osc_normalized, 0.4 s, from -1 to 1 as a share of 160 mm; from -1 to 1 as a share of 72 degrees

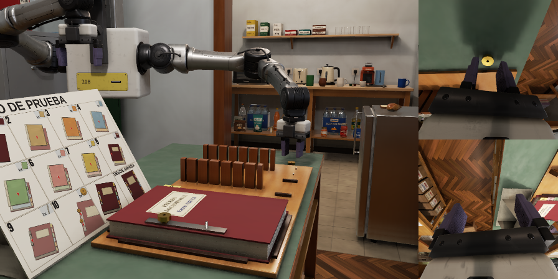R 508 102 330, 0 0 -100, 0 100 0, 94. L 359 725 45, 0 0 -100, 43 90 0, 36. Base. Camera 1631 604 340, -97 -11 -20, -11 99 0

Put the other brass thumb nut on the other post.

[0.000, 0.000, 0.000, 0.000, 0.000, 0.000, -1.00, 0.005, -0.007, -0.157, -0.002, 0.000, 0.000, 1.00, 0.000, 0.000, 0.000]
